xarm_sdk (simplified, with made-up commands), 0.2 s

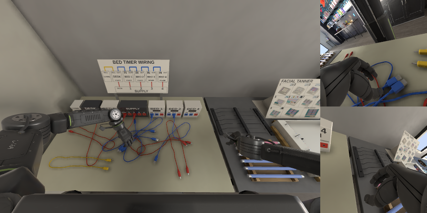R 359 -380 133, 10 10 -99, 71 -71 0, 27, tips 13 19 104, 17 59 105, 3 59 105, -11 59 102, -23 62 91. L 373 214 55, -11 9 -99, 68 73 -1, 27, tips 13 -20 104, 18 -59 105, 3 -59 105, -11 -59 102, -23 -61 92. Base. Head 0 50. Camera 130 -1 705, 64 0 -77, 0 -100 0
right.set_servo_cartesian([358.6, -379.7, 132.9, 179.8, -8.0, 45.0])
right.set_gripper_position(289)
right.move_thumb(12.7, 19.4, 104.2)
right.move_index(17.5, 59.3, 105.5)
right.move_middle(3.2, 59.5, 105.1)
right.move_ring(-10.7, 59.5, 102.3)
right.move_little(-22.7, 61.5, 91.4)
left.set_servo_cartesian([372.6, 213.7, 54.7, -179.7, -8.1, 136.9])
left.set_gripper_position(280)
left.move_thumb(12.8, -19.9, 104.2)
left.move_index(17.8, -59.0, 105.2)
left.move_middle(3.5, -59.0, 105.1)
left.move_ring(-10.9, -59.0, 102.3)
left.move_little(-23.0, -60.6, 92.1)
base.move(0.0, 0.0, 0.0)
head.move(0.1, 50.3)

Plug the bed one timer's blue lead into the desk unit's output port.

right.set_servo_cartesian([358.7, -379.8, 132.8, 179.8, -8.0, 45.0])
right.set_gripper_position(293)
right.move_thumb(12.7, 19.5, 104.2)
right.move_index(17.4, 60.1, 105.7)
right.move_middle(3.2, 59.6, 104.8)
right.move_ring(-10.7, 59.2, 102.0)
right.move_little(-22.7, 60.7, 91.7)
left.set_servo_cartesian([372.5, 215.5, 54.1, -179.7, -8.1, 137.0])
left.set_gripper_position(281)
left.move_thumb(12.7, -19.3, 104.4)
left.move_index(18.0, -59.7, 105.0)
left.move_ring(-10.6, -59.9, 102.1)
left.move_little(-22.8, -60.2, 92.1)
head.move(0.0, 50.3)
